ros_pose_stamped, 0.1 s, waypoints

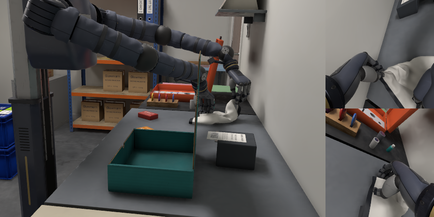R 551 240 15, 0 -1 -100, 34 94 -1, 38, tips 15 18 124, 21 71 125, 4 72 125, -13 71 122, -27 72 109. L 705 212 92, 0 0 -100, -62 79 0, 0, tips 15 -40 125, 21 -53 127, 4 -50 127, -13 -47 121, -28 -49 109. Base. Camera 523 -1161 386, -10 97 -24, 99 11 3
right_pose: {position: {x: 0.5507, y: 0.2398, z: 0.0154}, orientation: {x: 0.172, y: 0.985, z: -0.006, w: 0.002}}
right_gripper: {position: 0.0384}
right_thumb: {thumb_x: 0.0145, thumb_y: 0.0178, thumb_z: 0.1240}
right_index: {index_x: 0.0207, index_y: 0.0707, index_z: 0.1254}
right_middle: {middle_x: 0.0039, middle_y: 0.0716, middle_z: 0.1250}
right_ring: {ring_x: -0.0128, ring_y: 0.0712, ring_z: 0.1217}
right_little: {little_x: -0.0272, little_y: 0.0722, little_z: 0.1090}
left_pose: {position: {x: 0.7053, y: 0.2124, z: 0.0923}, orientation: {x: -0.326, y: 0.945, z: -0.001, w: 0.001}}
left_gripper: {position: 0.0000}
left_thumb: {thumb_x: 0.0150, thumb_y: -0.0397, thumb_z: 0.1252}
left_index: {index_x: 0.0213, index_y: -0.0535, index_z: 0.1266}
left_middle: {middle_x: 0.0037, middle_y: -0.0497, middle_z: 0.1268}
left_ring: {ring_x: -0.0128, ring_y: -0.0469, ring_z: 0.1212}
left_little: {little_x: -0.0279, little_y: -0.0485, little_z: 0.1094}
base: {forward: 0.0000, left: 0.0000, turn_left: 0.000}

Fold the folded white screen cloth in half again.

right_pose: {position: {x: 0.5510, y: 0.2391, z: 0.0104}, orientation: {x: 0.172, y: 0.985, z: -0.002, w: 0.002}}
right_gripper: {position: 0.0318}
right_thumb: {thumb_x: 0.0155, thumb_y: 0.0177, thumb_z: 0.1241}
right_index: {index_x: 0.0206, index_y: 0.0629, index_z: 0.1254}
right_middle: {middle_x: 0.0039, middle_y: 0.0650, middle_z: 0.1250}
right_ring: {ring_x: -0.0128, ring_y: 0.0634, ring_z: 0.1217}
right_little: {little_x: -0.0275, little_y: 0.0641, little_z: 0.1090}
left_pose: {position: {x: 0.7068, y: 0.2126, z: 0.0913}, orientation: {x: -0.326, y: 0.945, z: -0.001, w: 0.001}}
left_thumb: {thumb_x: 0.0207, thumb_y: -0.0833, thumb_z: 0.0997}
left_index: {index_x: 0.0184, index_y: -0.0273, index_z: 0.1139}
left_middle: {middle_x: 0.0054, middle_y: -0.0348, middle_z: 0.1181}
left_ring: {ring_x: -0.0128, ring_y: -0.0478, ring_z: 0.1211}
left_little: {little_x: -0.0278, little_y: -0.0485, little_z: 0.1094}
